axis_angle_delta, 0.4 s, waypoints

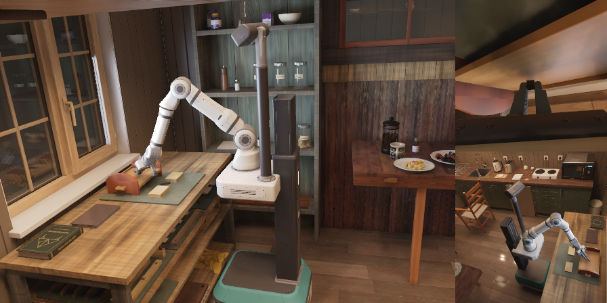R 671 51 97, 68 -35 -64, 45 89 0, 11. Base. Camera -472 1819 839, 31 -90 -31, -95 -31 -7

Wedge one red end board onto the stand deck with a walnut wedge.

position: 1.1 -8.5 8.5; rotation: 0.90 -0.11 -0.42 25.9; gripper: 0.0
base: 0.0 0.0 0.0
